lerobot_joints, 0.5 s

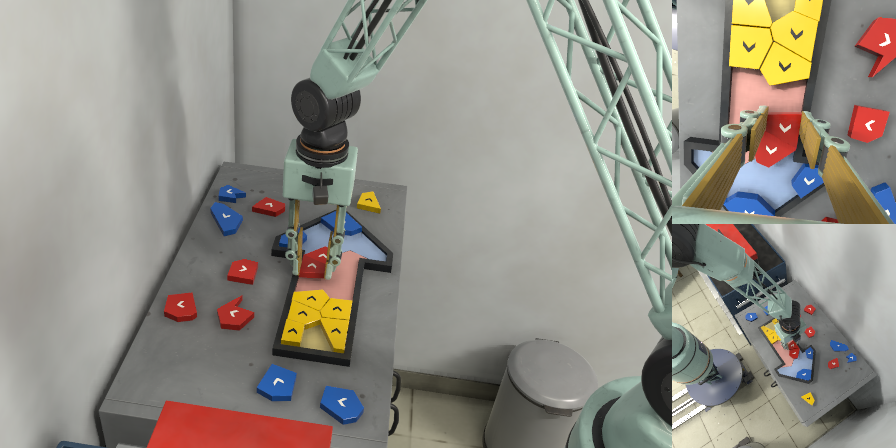R joints 33 35 118 3 28 -126, 583 -350 50, 0 3 -100, 100 1 0, 48. Torso joints 149. Base. Camera 469 628 886, 6 -80 -60, -99 -14 8
{"j1.pos": 33.0, "j2.pos": 34.5, "j3.pos": 118.5, "j4.pos": 2.6, "j5.pos": 27.8, "j6.pos": -126.1, "grip.pos": 27, "t1.pos": 149.2, "forward.pos": 0.0, "left.pos": 0.0, "turn_left.pos": 0.0}

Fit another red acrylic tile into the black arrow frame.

{"j1.pos": 32.9, "j2.pos": 35.0, "j3.pos": 118.4, "j4.pos": 2.6, "j5.pos": 27.4, "j6.pos": -126.1, "grip.pos": 36, "t1.pos": 149.2, "forward.pos": 0.1, "left.pos": 0.0, "turn_left.pos": 0.0}
